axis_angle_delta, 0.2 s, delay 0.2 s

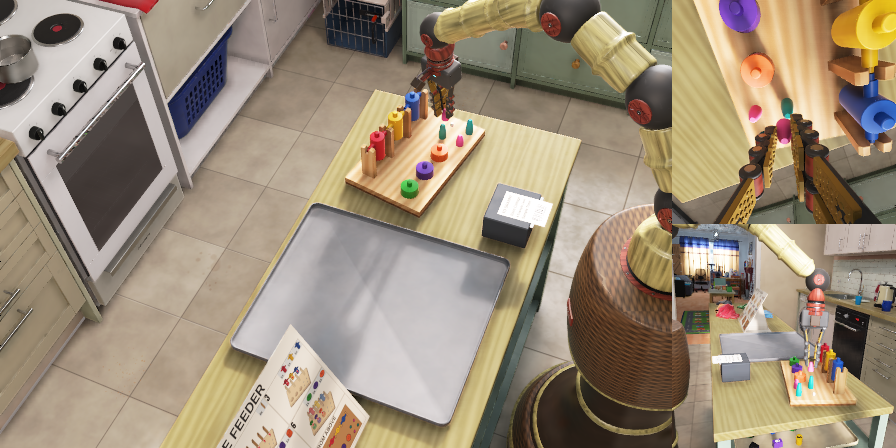R 470 -538 130, -10 -11 -99, 73 -68 0, 15. Base. Camera 557 1012 1580, 9 -63 -77, -100 -6 -7

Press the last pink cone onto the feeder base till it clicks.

position: -1.9 -4.8 -4.2; rotation: -0.02 0.02 -1.00 18.4; gripper: 0.9
base: 0.0 0.0 0.0
